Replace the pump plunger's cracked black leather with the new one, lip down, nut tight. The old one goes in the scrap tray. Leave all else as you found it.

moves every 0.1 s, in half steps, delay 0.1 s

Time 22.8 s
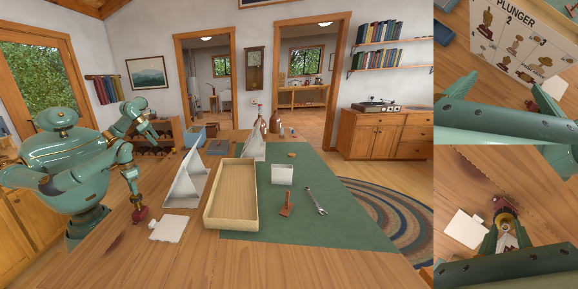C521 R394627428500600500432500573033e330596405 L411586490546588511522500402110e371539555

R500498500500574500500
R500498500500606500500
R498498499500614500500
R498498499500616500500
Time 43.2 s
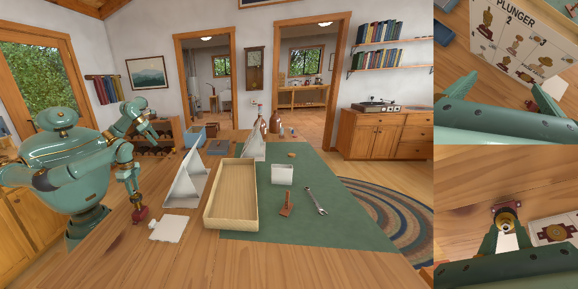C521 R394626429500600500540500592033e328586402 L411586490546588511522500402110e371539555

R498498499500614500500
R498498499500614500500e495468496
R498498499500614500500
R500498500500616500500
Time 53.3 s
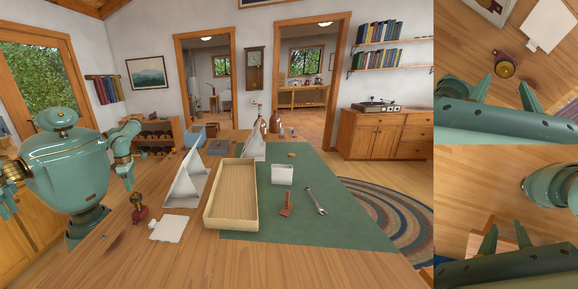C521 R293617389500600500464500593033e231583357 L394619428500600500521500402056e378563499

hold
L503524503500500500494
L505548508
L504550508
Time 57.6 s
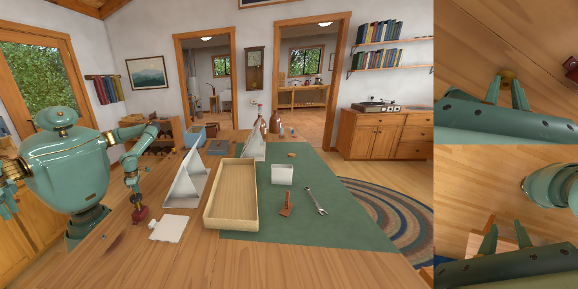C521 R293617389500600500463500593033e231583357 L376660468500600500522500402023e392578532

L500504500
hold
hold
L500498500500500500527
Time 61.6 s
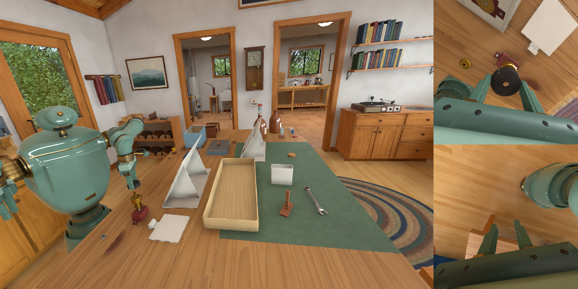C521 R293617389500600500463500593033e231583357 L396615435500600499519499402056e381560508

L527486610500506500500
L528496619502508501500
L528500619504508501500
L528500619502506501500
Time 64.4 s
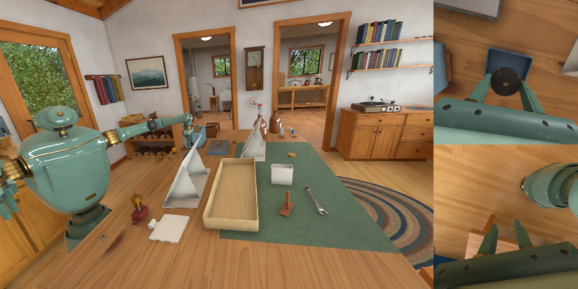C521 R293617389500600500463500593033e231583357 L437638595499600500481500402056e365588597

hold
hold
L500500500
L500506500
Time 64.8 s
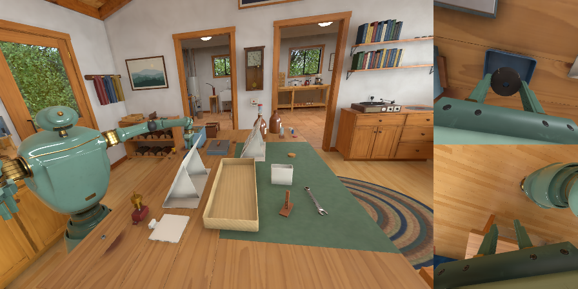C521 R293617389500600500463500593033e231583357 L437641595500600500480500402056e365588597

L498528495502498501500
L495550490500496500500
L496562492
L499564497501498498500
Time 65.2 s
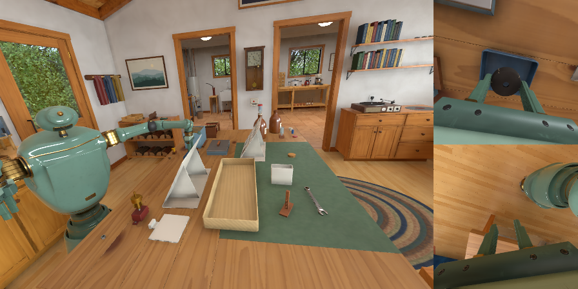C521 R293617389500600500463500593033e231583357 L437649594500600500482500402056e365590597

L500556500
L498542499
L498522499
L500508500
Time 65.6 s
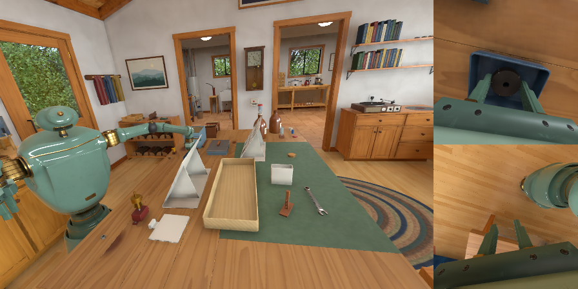C521 R293617389500600500463500593033e231583357 L437661594500600501483501402056e366591596

hold
hold
L500500500
L500500500500500500515
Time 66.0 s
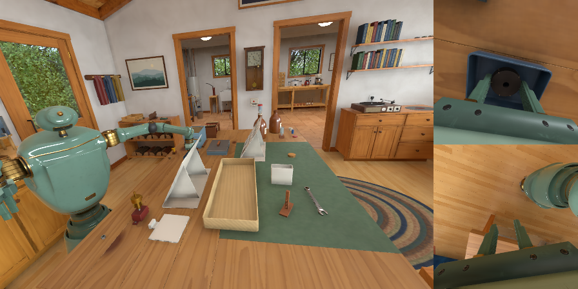C521 R293617389500600500463500593033e231583357 L437661594500600501483501402056e366591596

L500500500500500500512
hold
hold
L499492502
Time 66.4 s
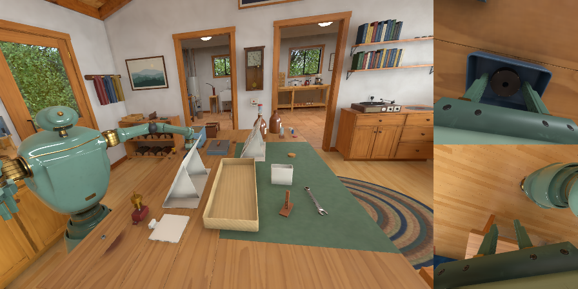C521 R293617389500600500463500593033e231583357 L437661594500600501483501402068e366591596

L499462502
L497430497
L489420483
L481426465
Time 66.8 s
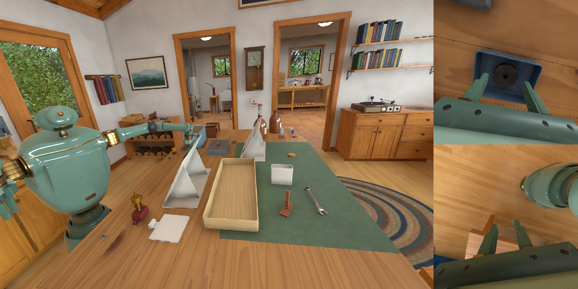C521 R293617389500600500463500593033e231583357 L436648592501600500483501402068e364590598

L470436438
L461444417
L455446408499502502500
L454448406
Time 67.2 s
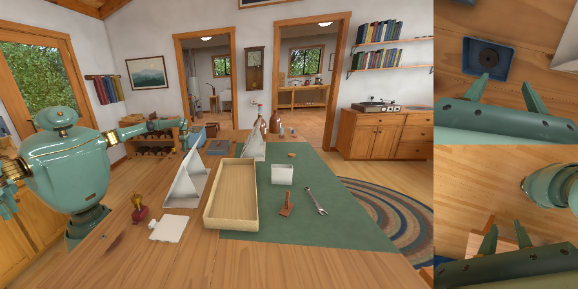C521 R293617389500600500463500593033e231583357 L428635576501600501482501402068e360589601

L452448405
L453448403
L453448403
L452448405
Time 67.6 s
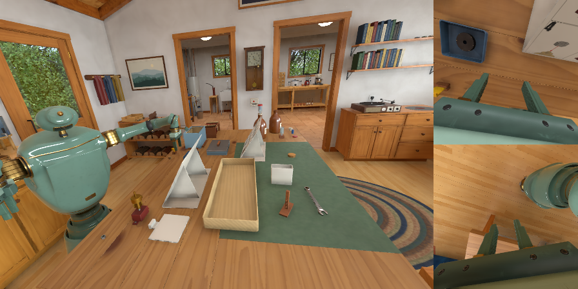C521 R293617389500600500463500593033e231583357 L418624555501600501482501402068e363587599

L453450408
Re500502500 L456452411499502502500e533468470
L462458424
L469466439
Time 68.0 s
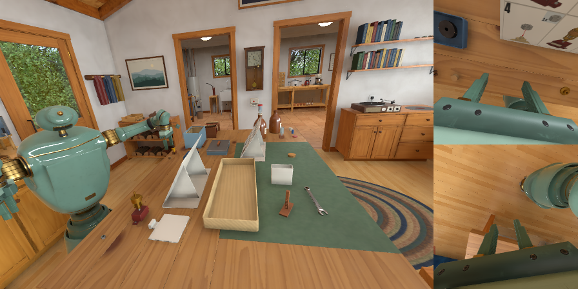C521 R293617389500600500463500593033e231584357 L408613537501600501481501402068e369581593

L482484468
L495496490
L498498499
hold
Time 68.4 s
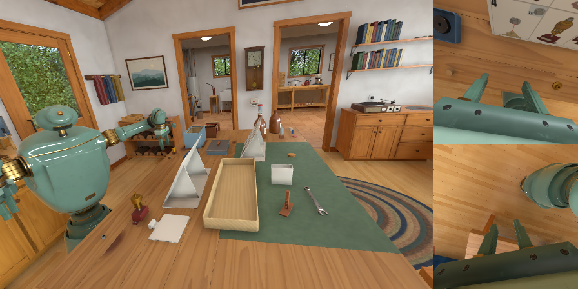C521 R293617389500600500463500593033e231584357 L406611533500600501481501402068e371580591

hold
B500501500
B499503500
B498505500
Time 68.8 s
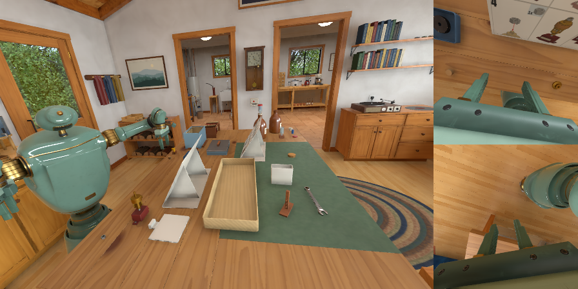C521 R293617389500600500463500593033e231584358 L406611533500600501481501402068e371580591

B497507500
B496510500
B496512500
B495513500
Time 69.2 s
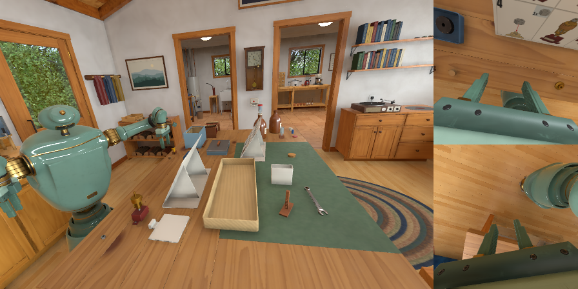C521 R294617394500600500463500593033e232584362 L407611537500600501481501402068e372580596

B494516500
B493518499
B493520499
B492522500
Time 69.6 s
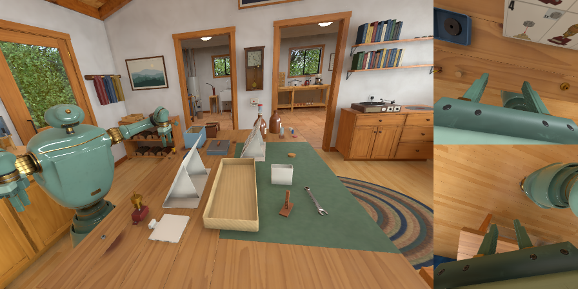C521 R295617402500600500464500593033e233584370 L408611546500600501481501402068e373580604

B491523500
B491525500
B490528500
B489530500
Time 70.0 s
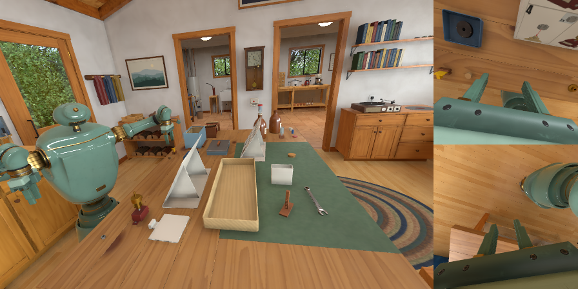C521 R297617414500600500464500593033e235584382 L410611557500600501481501402068e375580616

L499500502 B488531499
B488533499
B487535500
B486536500
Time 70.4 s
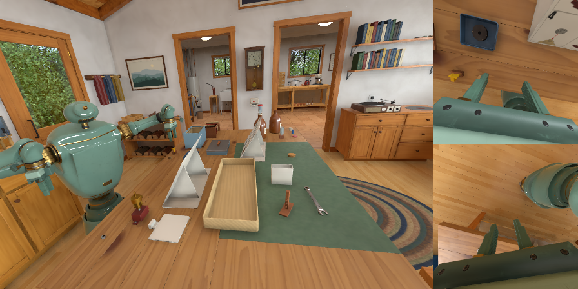C521 R299617429500600500464500593033e237584398 L413611572500600501480501402068e378580631

B486538500
B486539499
B485541499
B484542500
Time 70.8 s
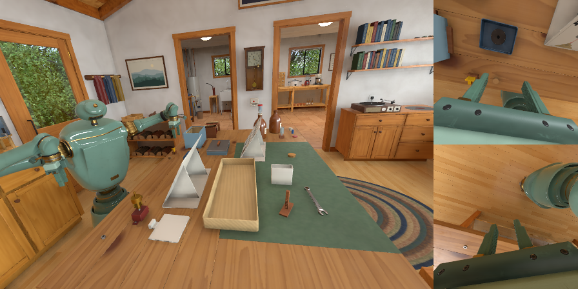C521 R302617447500600500464500593033e240584416 L416611591500600501480501402068e381580649

B484543500
B483545499
B483546499
B483547500
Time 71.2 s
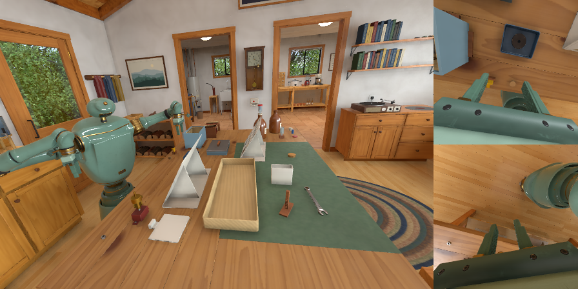C521 R305617469500600500464500593033e244584437 L419611611500600501480501402068e385580670

B482548500
B481549499
B481550499
B481551499
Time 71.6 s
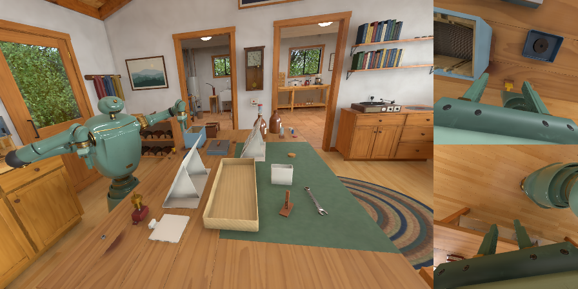C521 R309617492500600500464500593033e247584460 L423611634500600501480501402068e389580693

B481552500
B481552500
B481552499
B480553499
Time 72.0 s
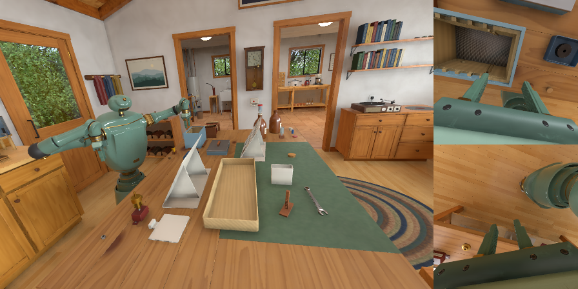C521 R313617516500600500464500593033e251584485 L428611658500600501480501402068e393580717

B480554499
B480554500
B480554500
B480554499
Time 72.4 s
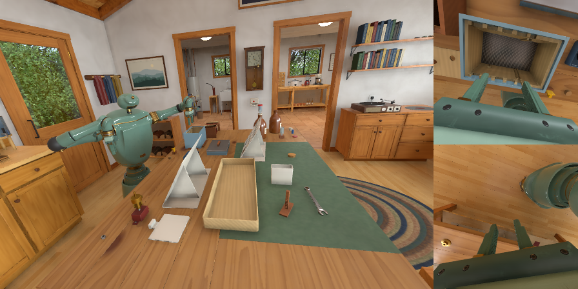C521 R317617541500600500464500593033e255584510 L432611684500600501480501402068e397580742

B480554499
B480554499
B480554499
B480554500
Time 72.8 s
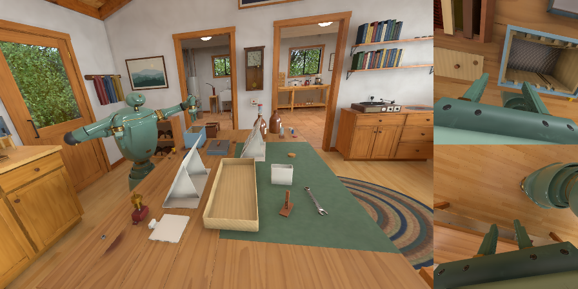C521 R321617567500600500465500594033e259584536 L436611709500600501479501402068e402580767

B480554500
B480554499
B480553499
B480552500
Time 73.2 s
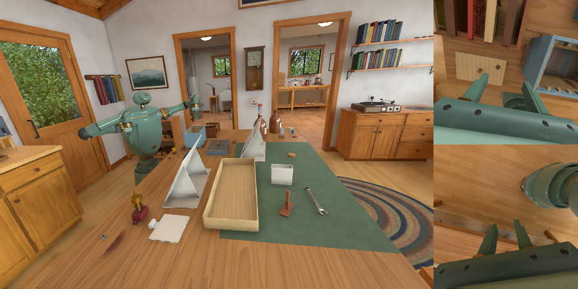C521 R325617592500600500465500594033e263584561 L441611734500600501479501402068e407580792

B481551500
B481551499
B481551499
B482549499
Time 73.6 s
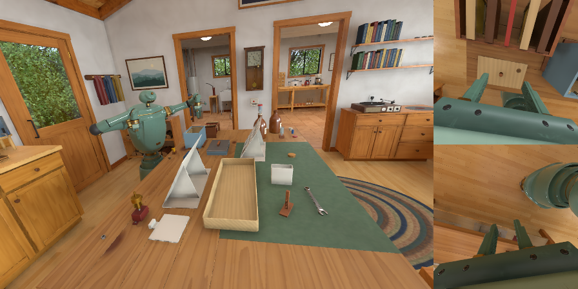C521 R329617616500600500465500594033e267584585 L445611757500600501479501402068e411580816

B482548500
B482547500
B483546499
B484545499
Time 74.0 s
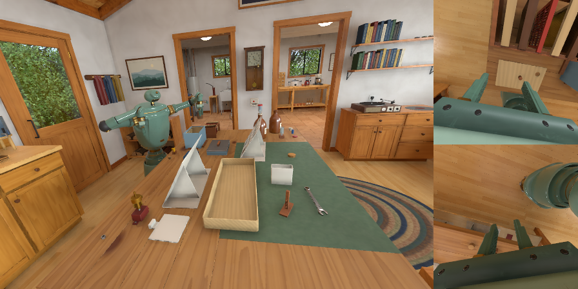C521 R333617638500600500465500594033e271584607 L449611779500600501479501402068e415580838

B484544500
B484543500
B485541499
B485540499
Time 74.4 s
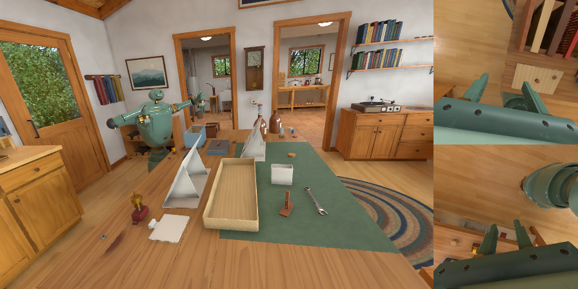C521 R337617658500600500465500594033e275584628 L453611799500600501479501402068e419580858

B486539500
B486537500
B487535499
B488533499
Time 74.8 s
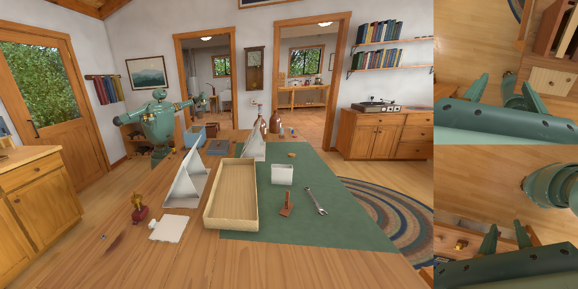C521 R340617676500600500466500594033e278584645 L456611817500600501479501402068e422580875

B488531500
B489530500
B490528500
B490526500
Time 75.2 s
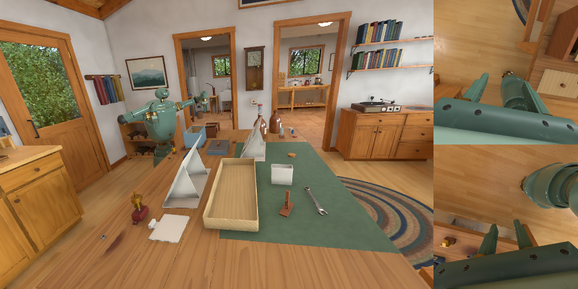C521 R342617690500600500466500594033e280584659 L459611831500600501479501402068e425580889

B491524500
B492522499
B492521499
B493519500
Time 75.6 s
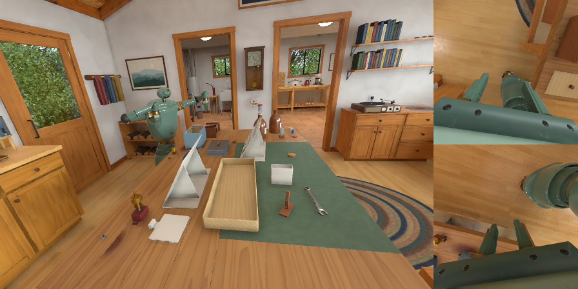C521 R344617700500600500466500594033e282584670 L461611841500600501478501402068e427580900

B494516500
B495514500
B495512500
B496510500
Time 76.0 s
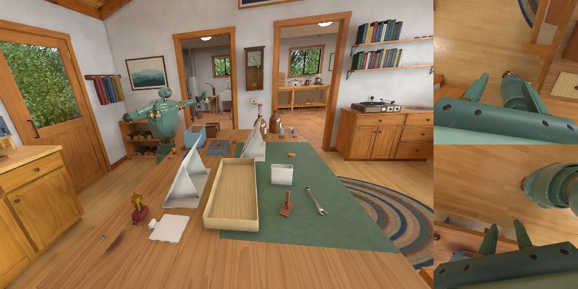C521 R345617707500600500466500594033e283584677 L462611848500600501478501402068e428580907

B497508500
B498506500
B499504500
hold
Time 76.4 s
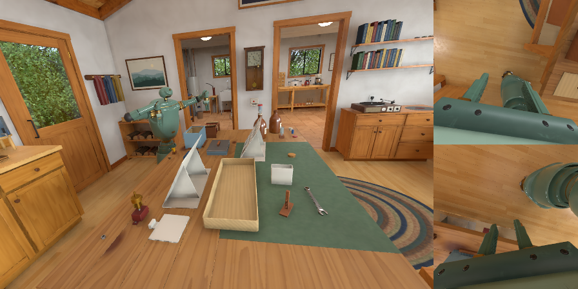C521 R346617710500600500466500594033e284584680 L463611851500600501478501402068e429580909

hold
hold
B500501500
B500503498
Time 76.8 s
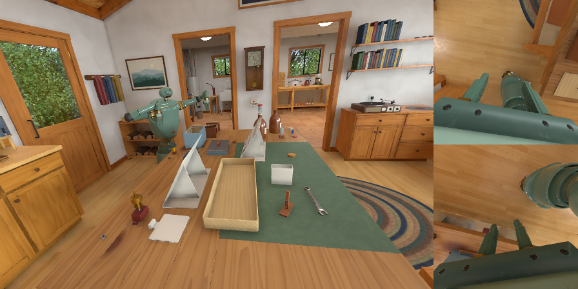C521 R346617710500600500466500594033e284584680 L463611851500600501478501402068e429580910

B501506496
B501509495
B501513493
B502517491
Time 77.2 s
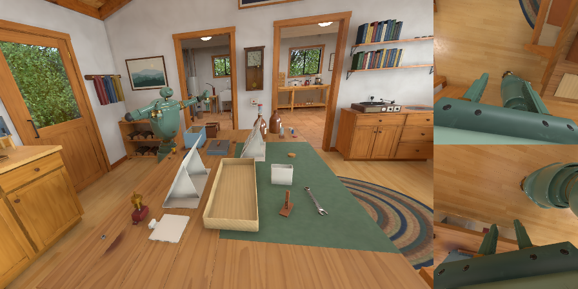C521 R347617713500600500467500594033e284584684 L466611852500600501477501403068e433580911

B503520489
B503523487
B503526485
B504530483
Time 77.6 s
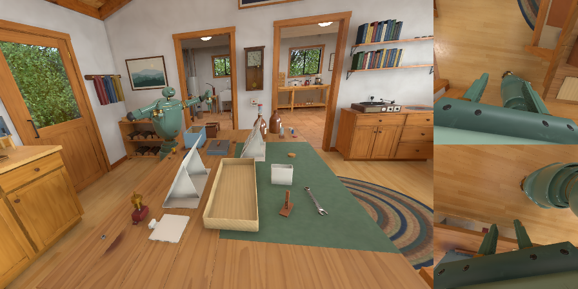C521 R349617720500600500471500596033e285584693 L473611854500600501473501404068e443580914

B504533481
B504536480
B505539479
B506542477
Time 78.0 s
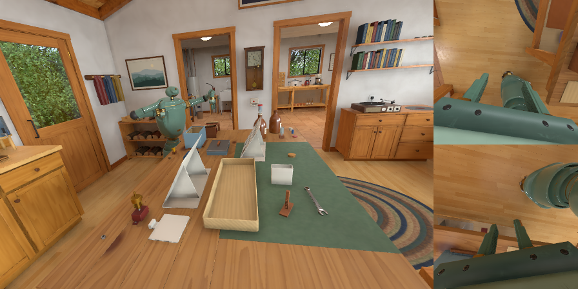C521 R353617730500600500477500597033e287584708 L485611857500600501467501406068e459580919

B506544475
B506547473
B506549472
B507552471
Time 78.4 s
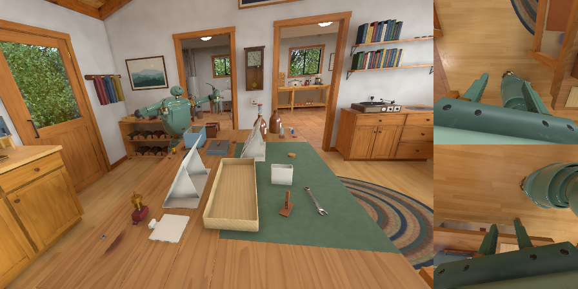C521 R358617744500600500485500599033e292584727 L501611859500600501459501409068e480580923

B508554470
B508556469
B508558468
B508560466
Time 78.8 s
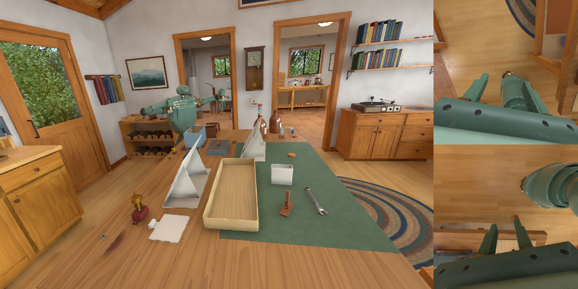C521 R367617760500600500495500600033e299584749 L520611860501600501451501413068e505580926

B508562465
B509563465
B509564464
B509566463
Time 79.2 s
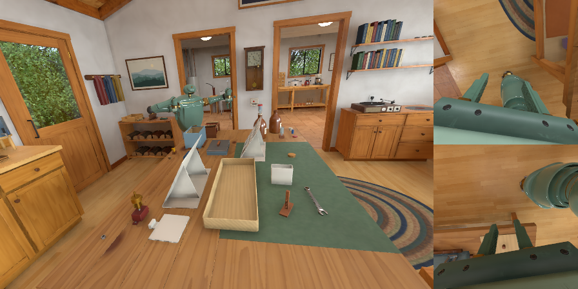C521 R379617776500600500506500600033e310584773 L542611860501600501442501419068e534580927

B510567462
B510567462
B510568462
B510569462
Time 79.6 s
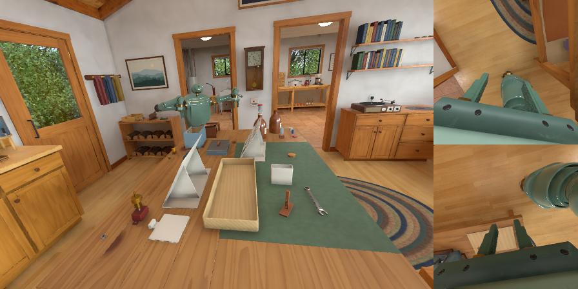C521 R393617793500600500517500598033e324584798 L565611856501600501432501426068e565580924

B510569461
B510569461
B510569461
B510569462
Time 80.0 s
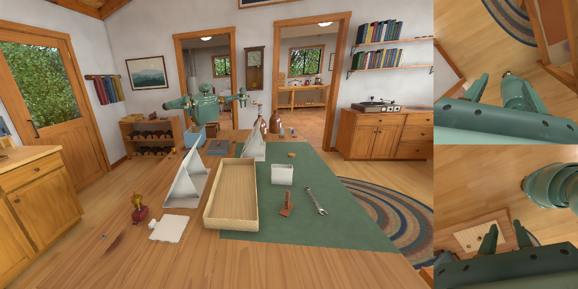C521 R410617808500600500529500596033e342584821 L588611849501600501424501435068e597580917

B510569462
B509568462
B509567462
B510566462
